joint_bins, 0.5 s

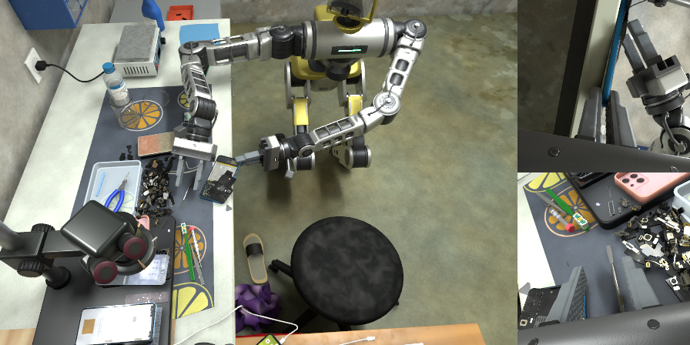R joints 87 81 -79 94 -122 53 40, 558 -520 43, 77 -25 -59, -31 -95 1, 41. L joints 72 -23 -94 50 -106 -10 92, 456 -379 1, 27 -96 3, 0 3 100, 7. Torso joints 125. Camera 1119 -350 858, -59 3 -81, 6 100 -1

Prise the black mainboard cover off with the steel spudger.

149 94 111 164 80 212 221 200 128 128 128 128 129 128 127 0 128
